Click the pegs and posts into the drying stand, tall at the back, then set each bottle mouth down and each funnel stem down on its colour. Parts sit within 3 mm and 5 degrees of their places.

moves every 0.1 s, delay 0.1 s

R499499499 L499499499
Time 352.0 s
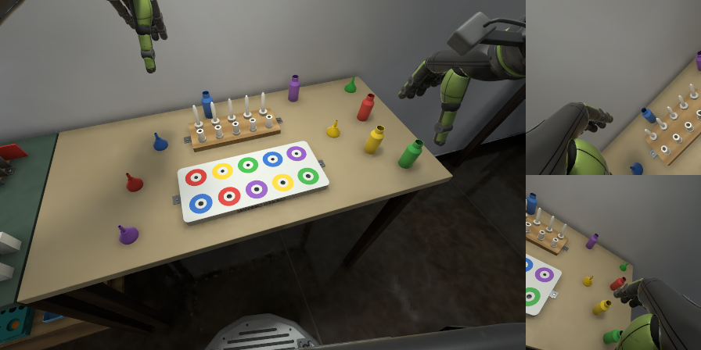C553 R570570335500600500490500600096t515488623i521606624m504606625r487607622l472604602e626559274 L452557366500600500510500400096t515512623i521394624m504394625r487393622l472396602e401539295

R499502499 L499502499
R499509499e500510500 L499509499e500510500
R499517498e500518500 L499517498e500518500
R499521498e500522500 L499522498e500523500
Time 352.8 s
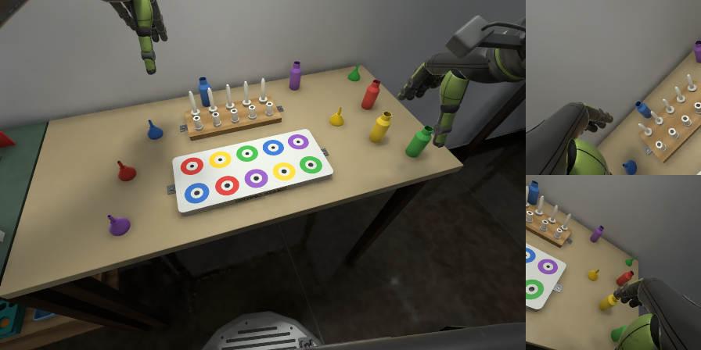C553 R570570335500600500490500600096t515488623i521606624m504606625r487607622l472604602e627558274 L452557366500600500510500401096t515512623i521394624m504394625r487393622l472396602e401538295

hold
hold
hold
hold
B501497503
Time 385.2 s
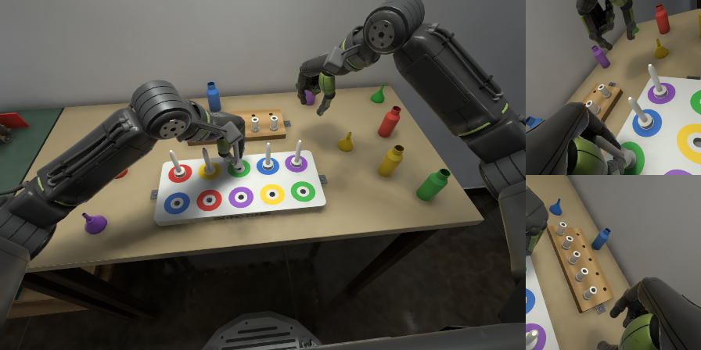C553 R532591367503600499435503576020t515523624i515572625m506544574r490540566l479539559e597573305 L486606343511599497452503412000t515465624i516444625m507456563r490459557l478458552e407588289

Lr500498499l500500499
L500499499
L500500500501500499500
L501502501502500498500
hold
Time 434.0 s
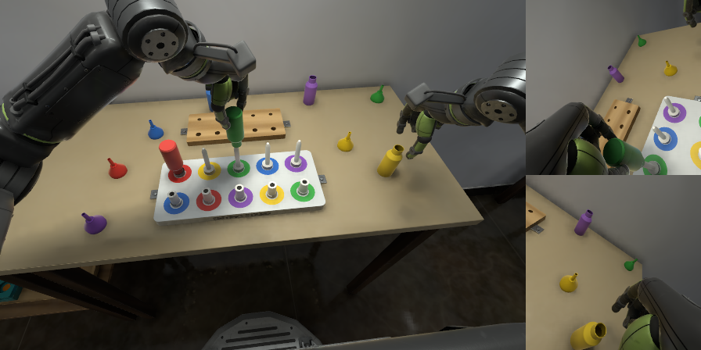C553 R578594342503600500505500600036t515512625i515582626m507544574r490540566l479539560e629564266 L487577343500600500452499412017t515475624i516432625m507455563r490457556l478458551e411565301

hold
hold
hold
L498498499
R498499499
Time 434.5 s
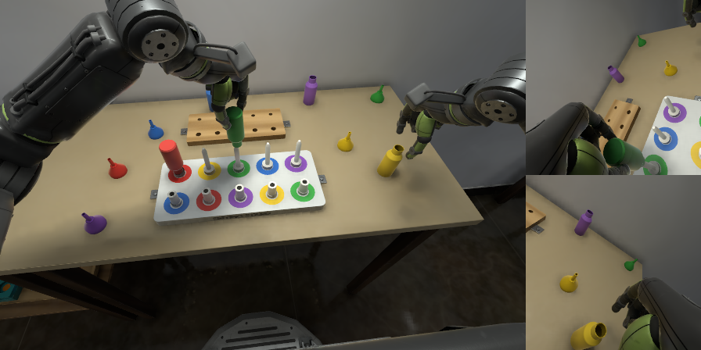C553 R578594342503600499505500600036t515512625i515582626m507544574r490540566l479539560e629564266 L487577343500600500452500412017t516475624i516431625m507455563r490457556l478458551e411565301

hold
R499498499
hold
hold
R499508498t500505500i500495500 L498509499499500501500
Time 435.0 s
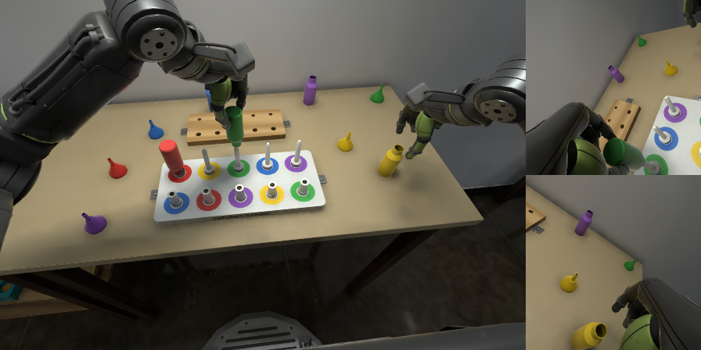C553 R578594342503600499505500600036t515512625i515582626m507544574r490540566l479539560e629564267 L487577343500600500452500412017t516475624i516431625m507455563r490457556l478458551e411565301

R499518498 L498519499
R499522498i500495500 L498525499
R499520499t500504500i500494500 L499526499
R499516499t500504500i500493500 L499525499
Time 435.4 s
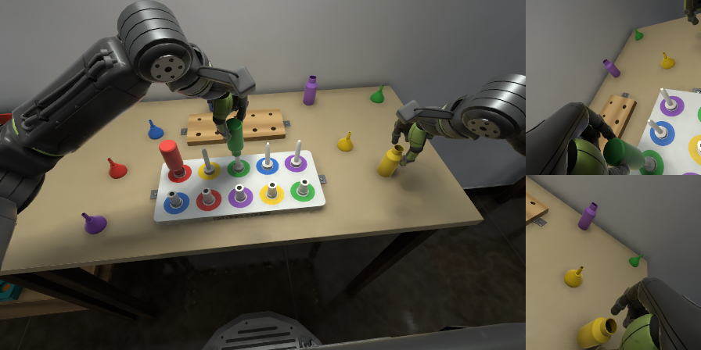C553 R578602342503600499505501600029t515516625i515576626m507544574r490540566l479539560e629565265 L486585343499600499452498412017t516475624i516431625m507455563r490457556l478458551e410569300

R499511499t500504500i500493500 L499521499
Rt500505500i500493500 L499515499
R499502498t500505500i500493500 L499510499
Rt500505500i500498500
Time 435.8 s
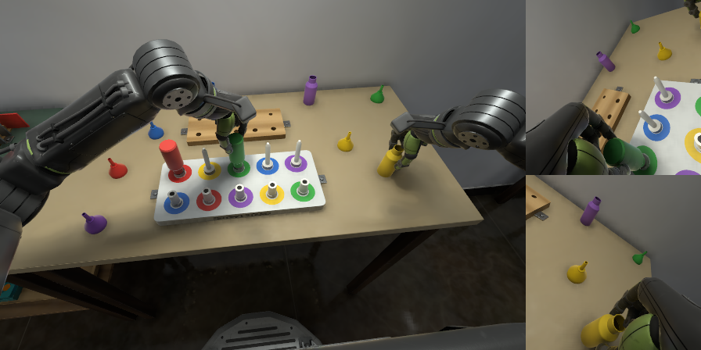C553 R578606342503600500505500600020t515521625i515570626m507543573r490540566l479539560e629566264 L486594344499600499452498412017t516475624i516431625m507455563r490457556l478458551e409574297

Rt500505500
Rt500502499i501493498
Rt501506498i502488497m499500500r500500499l500501499
R499499498t501510497i502484496m500500497r500500497l501500497 Lt500492498i501508498
R499487498499500502500t501512497i502485496 L499500499500501500500t500497500i500503500
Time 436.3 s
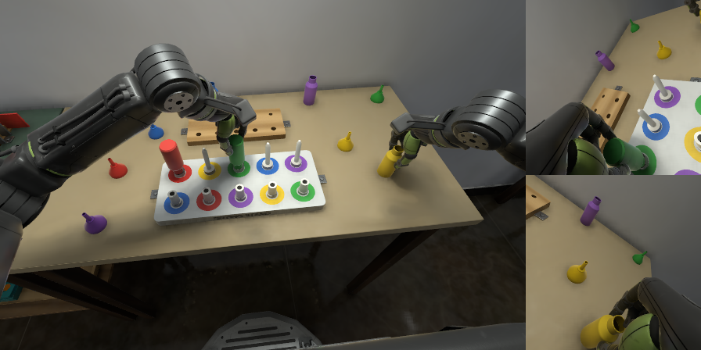C553 R578606342503600500505500600017t515523624i515567626m506543572r490540566l478539559e629566264 L486595344499600499452498412017t516475624i516431625m507455563r490457556l478458551e409575297

R500472499499501504500t501514498i502487497m500500497r500500497l501501497 Lt500501500i500499500
R501459500498501509500t501511498i502489498m500500497r500500497l501500497 L499499498t500503500i500497500
R501454500497501515500t500507499i501493499m500500497r500500497 L499497498t500505500i500495500
R498456500496502518500m500500497r500500497l500500498 L499485499t500514499i500486500m500501505r500500503l501502502
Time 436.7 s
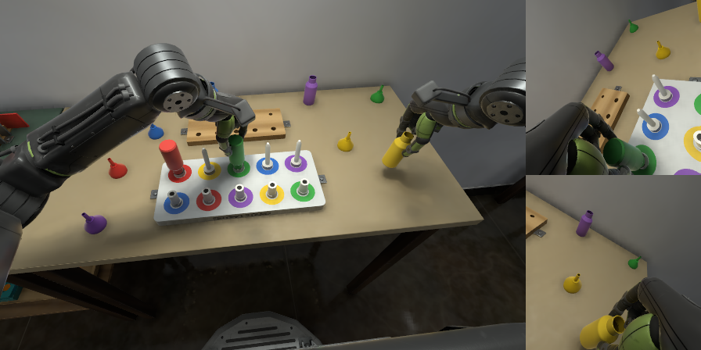C553 R578593342492600497506503600017t515523624i515566626m507543568r490540562l479539555e630563264 L486595343498600499451498413020t516477625i515429625m507455563r490457556l478458551e409575297

R493460499496502519500i500493498m500501498r500501498 L499472499500500499500t500511500i500489500m500502507r500501504l500501502
R482469499496502519500m500501500l500501499 L497467499498498495500i500493500m500502507r500502507l501502506
R472479498496502518500r499502499l500501500 L494469498496495490500m500500506r500501504l500501503
R465487498496502518500 L492478498495493487500m500500504r500500504
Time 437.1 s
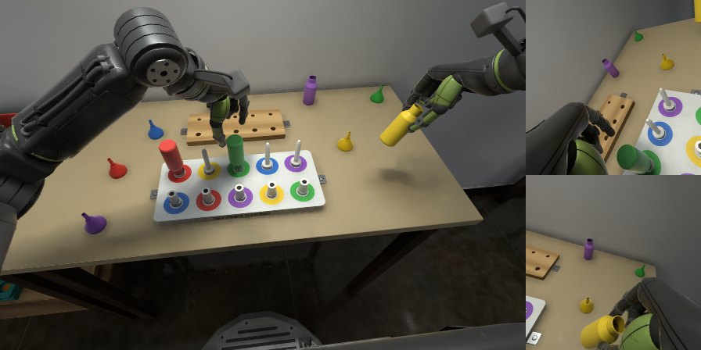C553 R571578342464593493508511599018t515522624i515566626m507544566r491540559l479540554e630560265 L486583343504600497453499412036t515489625i515418625m507457570r490459561l479460555e409571299

R460490498496502519500 L492487498494492485500m500500503r500500502l500501503
R459491497496501519500 L492492498494492484500r500500502l501501503e487508489
R459491497496501518500 L492492497494492484500r500500502
R459492497496502518500 L492492497494492484500r500500502l500500502
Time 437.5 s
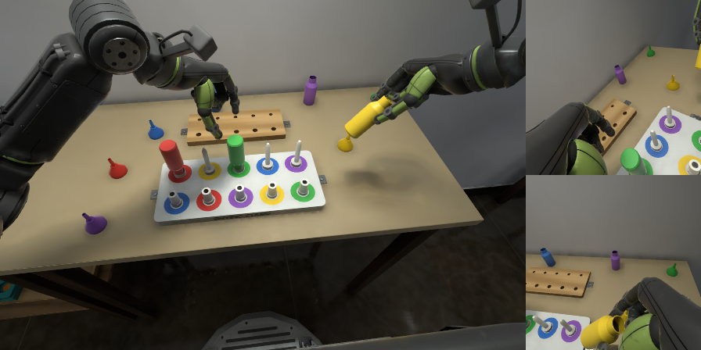C553 R553574342439579489506518598018t515522624i515566626m507544566r490542559l479541554e627567271 L484578342527596490464500407037t516489625i515418625m507457574r490459564l479461558e405573295

R459493497496502519500 L492493497494492484500r500501501
R459493497496502519500 L491492497494492484500
R459492496496502519500 L492493497494492484500
R459492496496502519500e486518512 L492493496494492484500
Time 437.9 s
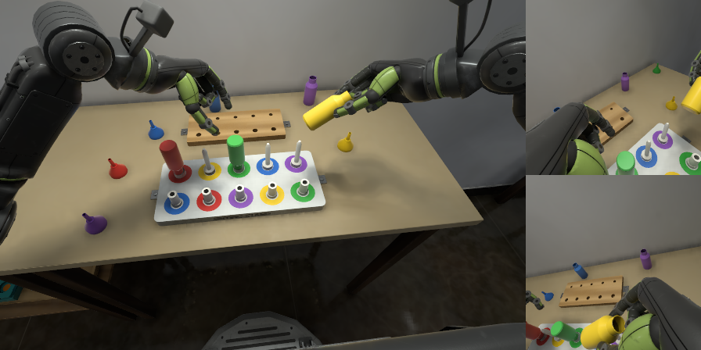C553 R534571341419557488503525597018t515522624i515566626m507544566r490542559l479541554e621574277 L481574341551585486476499403037t516489625i515418625m507457574r490460566l478461560e400578289

R459493497496502518500 L492493496494492484500
R458493497497502518500t501508499 L493493497494492484500
R458493497497502519500t501507499 L493493497494492485500
R458493496496502519500 L493493496494493484500
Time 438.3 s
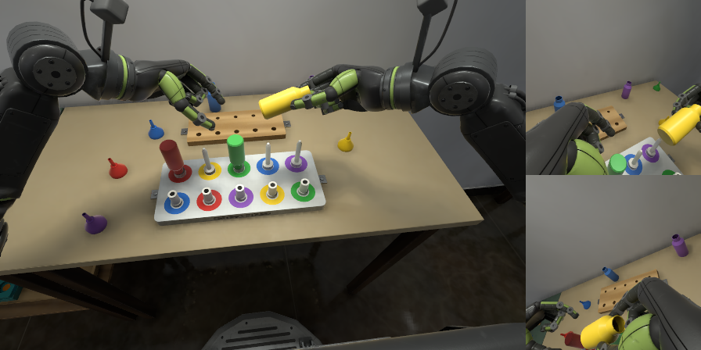C553 R515567341406532488499531595018t515522624i515566626m507544566r490542559l479541554e614583283 L479571340572568487488494401037t516489625i515418625m507457574r490460566l478461560e396584283

R460493496496502518500 L493493496494492484500
R465494497497501515500t500507499 L493494496493492484500
R474495497498501512500 L494494496494492484500
R486497498499501507500 L494494496494492484500
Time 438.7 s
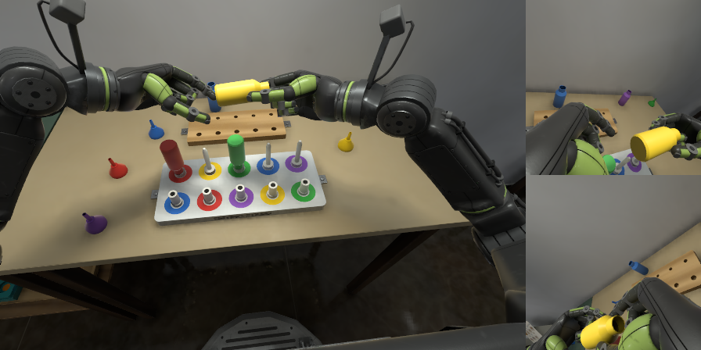C553 R498564340401507490493534594018t515522625i515566626m507544566r490542559l479541554e601595288 L477568339588547491497486401037t516489625i515418625m507457574r490460566l478461560e394589276

L494493496494492485500
L495493496494492485500
R501499499 L496494496494492484500
L495494495494492484500
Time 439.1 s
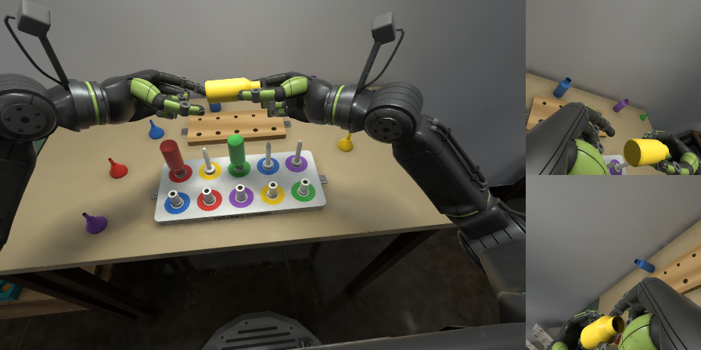C553 R496564340400503490492534594018t515522625i515566626m507544566r490542559l479541554e597599288 L474564338597525499505477403037t516489625i515418625m507457574r490460566l478461560e392595269

L495494495494493484500
L496494496495494487500
L498495497497495490500
L499497498498497494500
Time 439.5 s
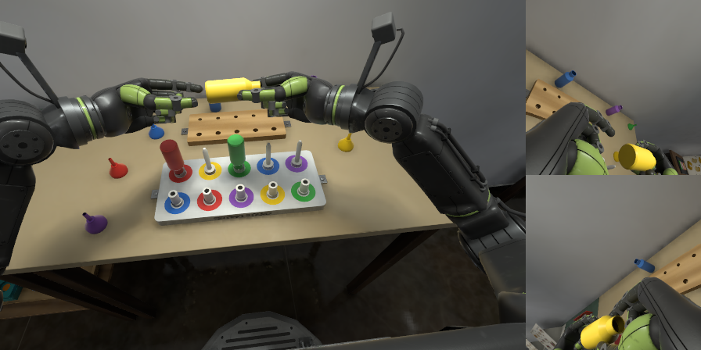C553 R496564340400503490492534594018t515522625i515566626m507544566r490542559l479541554e597599289 L472561337600504508509467406037t516489625i515418625m507457574r490460566l478461560e393601262

hold
hold
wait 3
L502500499
R501499499
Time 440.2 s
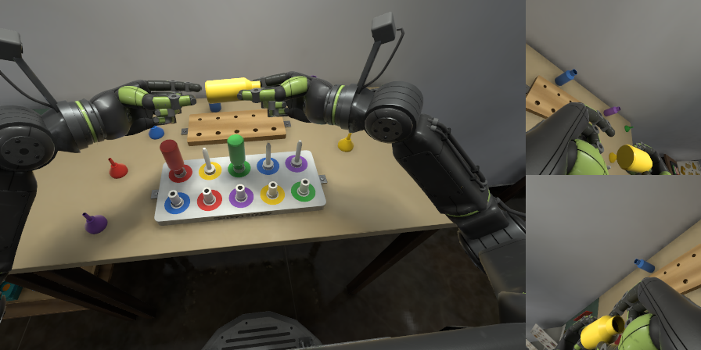C553 R496564340400503490492534594018t515522625i515566626m507544566r490542559l479541554e597599289 L472561337599501510510465407037t516489625i515418625m507457574r490460566l478461560e394602261

hold
hold
hold
L506498500500499499500t500495500i500505500
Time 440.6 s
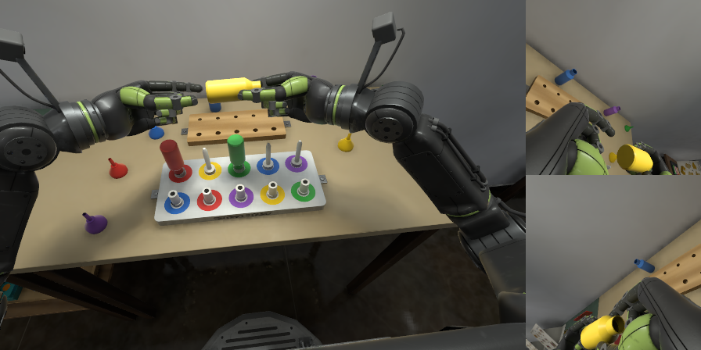C553 R496564340400503490492534594018t515522625i515566626m507544566r490542559l479541554e598599288 L473561337599501510510466407037t516489625i515418625m507457574r490460566l478461560e394603261

L513498500501498498500
L517499501501498499500i500505500
L516499501t500496500i500505500
L513498500t499496500
